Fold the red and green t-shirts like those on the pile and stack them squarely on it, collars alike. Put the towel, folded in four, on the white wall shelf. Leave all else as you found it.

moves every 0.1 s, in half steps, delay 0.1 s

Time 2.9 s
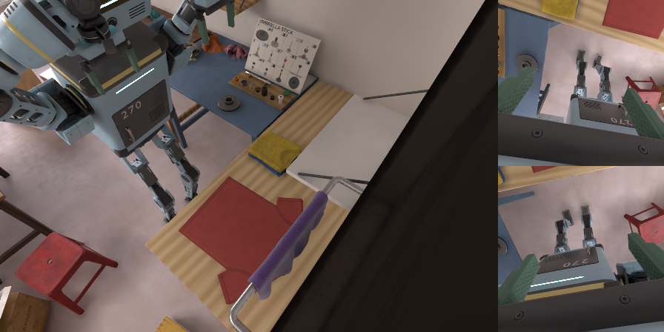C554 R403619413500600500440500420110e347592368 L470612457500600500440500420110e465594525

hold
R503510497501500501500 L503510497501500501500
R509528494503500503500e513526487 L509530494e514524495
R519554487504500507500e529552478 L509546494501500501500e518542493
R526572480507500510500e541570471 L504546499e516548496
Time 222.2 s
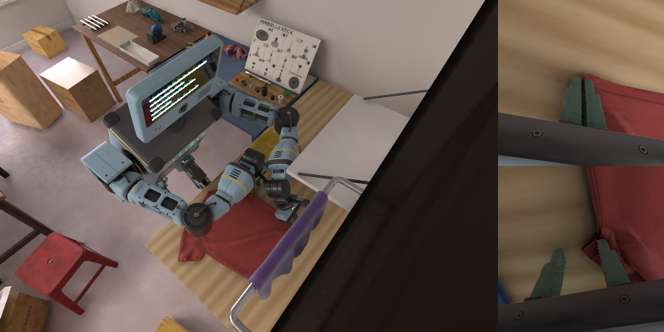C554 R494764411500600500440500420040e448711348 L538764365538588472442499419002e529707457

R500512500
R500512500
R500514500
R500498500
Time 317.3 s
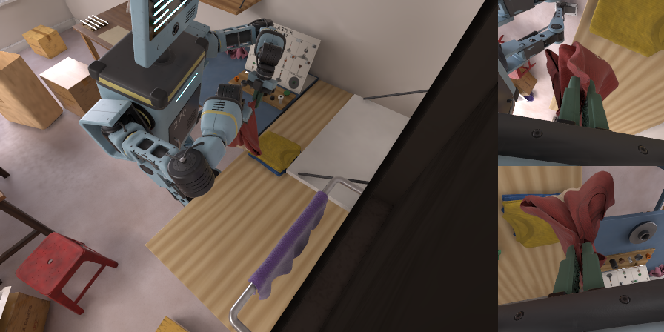C554 R481693443507592538411489544007e456642348 L495697469472592473585511449005e507665559

R502498442497494494500 L494498448497488494500
R503500443496492496500 L494500448497488494500
R503504443497492497500 L495504449497488494500
R505504445499492496500 L498502449497488494500
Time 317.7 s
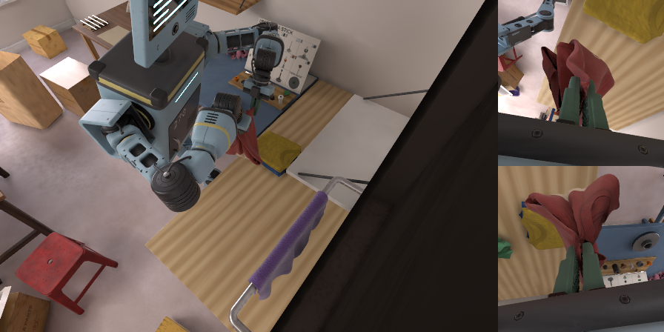C554 R482693431509593537408493540007e448643338 L494697457478593469590507456005e512665549

R505506445497492494500 L498504449497488494500
R505508445497492494500e461506471 L498506449499488496500
R508510445497492497500 L498508449499486496500
R509510449497492497500 L501508452497488494500
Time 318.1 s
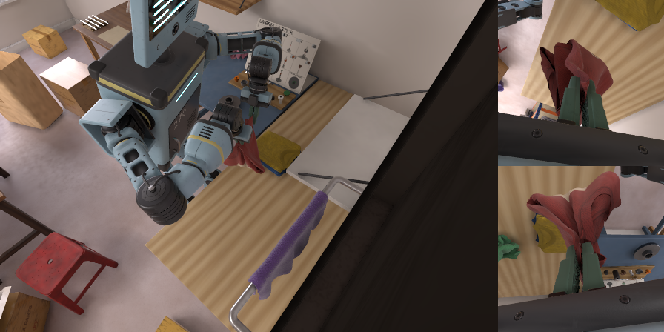C554 R483694419511593536406498534007e440646331 L493698446484593467593503464005e515665539

R505508468 L499506470497492497500
hold
hold
hold
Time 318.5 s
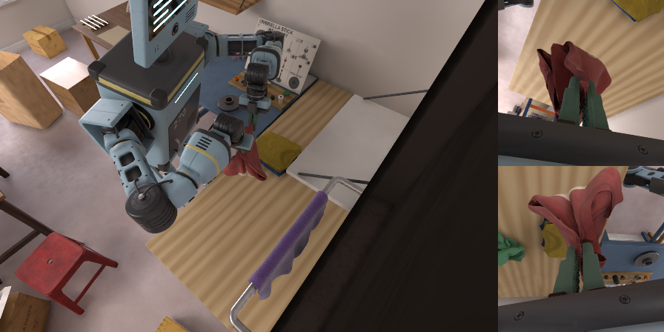C554 R484696411511593535405499531007e435647328 L493699439488593464595501470005e516666533

hold
R501500499 L501500499
hold
B500498495
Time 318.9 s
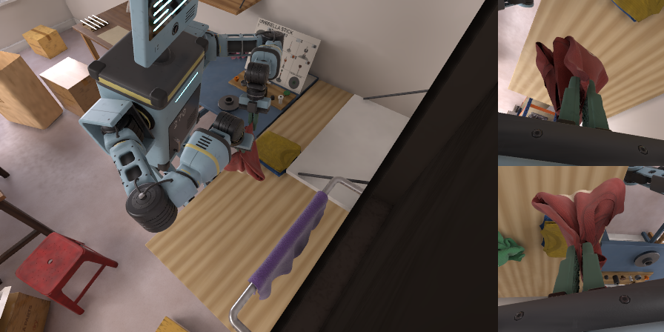C554 R484696411511593535405499531007e435647328 L493699439488593464595501470005e516666533

B499493481
R499500499501500499500 B499486464
L496500496501500499500 B498481449
B497477439
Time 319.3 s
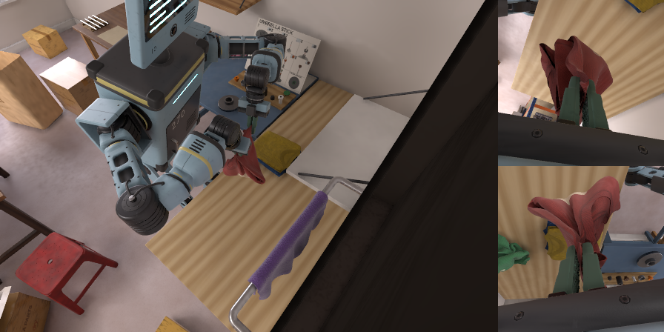C554 R480696406513593535407499536007e427647324 L491699433486592465593501464005e519666524

B497475435
R499498501 B497476436
B497479443
B498484456
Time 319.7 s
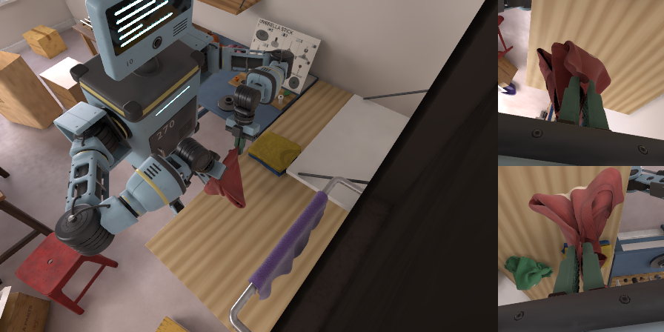C554 R463696382520593532415500553007e395648313 L478699407480593469585500447005e524666492

B499490472
hold
hold
hold
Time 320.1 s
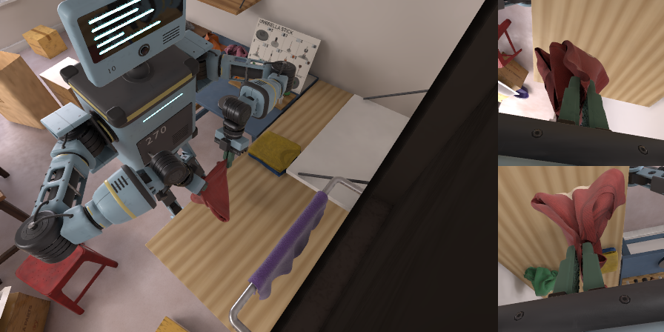C554 R453696373523593530421500561007e379648310 L470699396478593471580500440005e524665476

hold
hold
hold
hold
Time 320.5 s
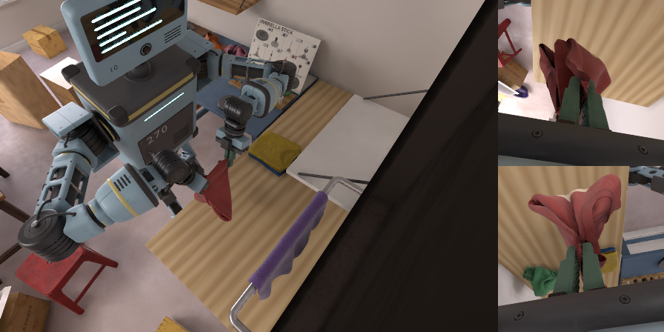C554 R454696373522593530420500560007e379648310 L471699397477593470580500440005e524666477

hold
hold
hold
hold
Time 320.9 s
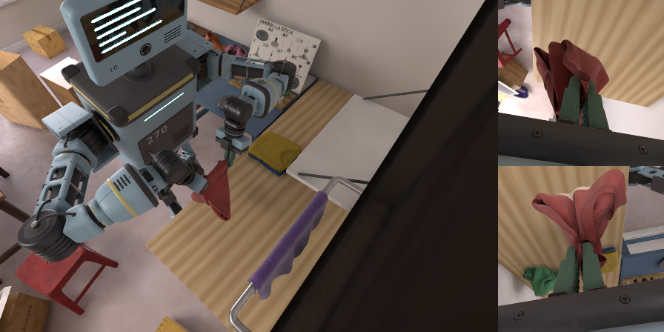C554 R454696373522593530420500560007e379648310 L471699397477593470580500440005e524666477

hold
hold
hold
hold
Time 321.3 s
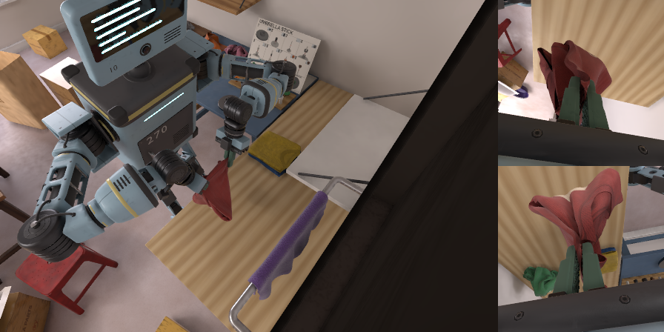C554 R454696373522593530420500560007e379648310 L471699397477593470580500440005e524666477

hold
hold
hold
hold
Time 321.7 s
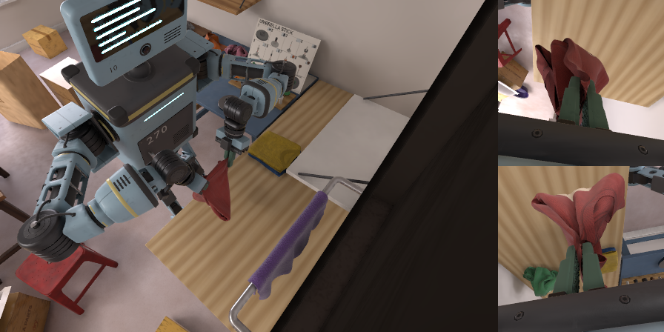C554 R453696373522593530420500560007e379648310 L471699397477593470580500440005e524666477

hold
hold
hold
hold
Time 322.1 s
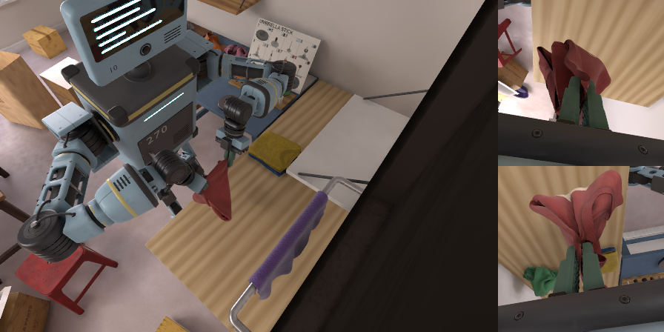C554 R453696373522593530420500560007e379648310 L471699397477593470580500440005e524666477

hold
hold
hold
hold
